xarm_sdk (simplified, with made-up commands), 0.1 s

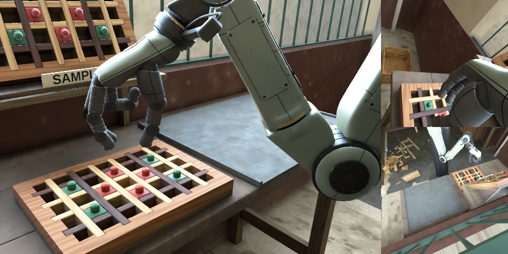R 156 455 181, -1 2 -100, 11 99 1, 36, tips 19 29 149, 31 84 150, 8 84 150, -14 48 79. Base. Camera -332 433 393, 92 -14 -37, -15 -99 3
arm.set_servo_cartesian([156.5, 455.1, 181.3, 179.2, -0.9, 173.9])
arm.set_gripper_position(267)
arm.move_thumb(18.9, 28.5, 148.8)
arm.move_index(30.7, 83.8, 149.8)
arm.move_middle(8.5, 83.9, 150.1)
arm.move_ring(-13.5, 48.1, 79.4)
base.move(0.0, 0.0, 0.0)

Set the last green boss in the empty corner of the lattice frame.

finish()
